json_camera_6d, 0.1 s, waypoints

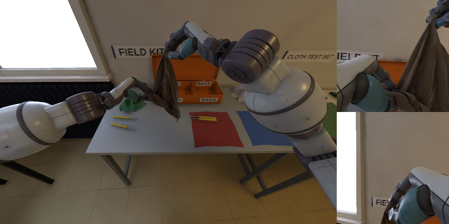R 3 -206 426, -71 13 70, -1 -98 17, 0, tips 21 55 150, 31 68 154, 5 67 153. L -92 -74 560, 70 24 67, 0 94 -35, 0, tips 21 -53 151, 31 -71 154, 6 -66 152. Base. Head 0 45. Camera 1447, 0 -71 -71
{"right": {"position": [0.003, -0.206, 0.426], "rotation": [-0.709, -0.118, -0.696, -0.007, -0.985, 0.173], "gripper": 0.000, "thumb": [0.021, 0.055, 0.150], "index": [0.031, 0.068, 0.154], "middle": [0.005, 0.067, 0.153]}, "left": {"position": [-0.092, -0.074, 0.560], "rotation": [0.709, -0.244, -0.661, 0.000, 0.938, -0.345], "gripper": 0.000, "thumb": [0.021, -0.053, 0.151], "index": [0.031, -0.071, 0.154], "middle": [0.006, -0.066, 0.152]}, "base": [0.000, 0.000, 0.000], "head": [0.001, 0.786]}

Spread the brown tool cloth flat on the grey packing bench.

{"right": {"position": [0.003, -0.205, 0.426], "rotation": [-0.707, -0.119, -0.697, -0.006, -0.985, 0.174], "gripper": 0.000, "thumb": [0.025, 0.074, 0.142], "index": [0.030, 0.054, 0.147], "middle": [0.006, 0.061, 0.150]}, "left": {"position": [-0.092, -0.074, 0.561], "rotation": [0.711, -0.236, -0.662, -0.001, 0.942, -0.337], "gripper": 0.000, "thumb": [0.024, -0.070, 0.144], "index": [0.029, -0.055, 0.148], "middle": [0.007, -0.063, 0.151]}, "base": [0.000, 0.000, 0.000], "head": [0.006, 0.777]}
